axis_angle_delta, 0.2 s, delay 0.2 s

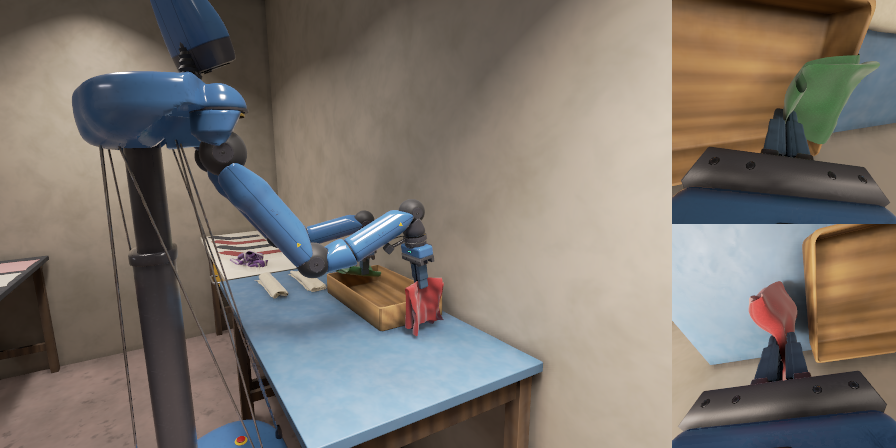R 619 -266 159, 14 0 -99, -5 100 -1, 11. L 614 118 96, 10 27 -96, 6 96 28, 6. Base. Camera -11 -1195 541, 36 92 -17, 93 -37 -4

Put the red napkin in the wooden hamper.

right position: 0.0 0.0 0.0; gripper: 0.8
left position: -0.2 -2.5 -2.2; rotation: 1.00 -0.01 0.00 5.3; gripper: 0.5
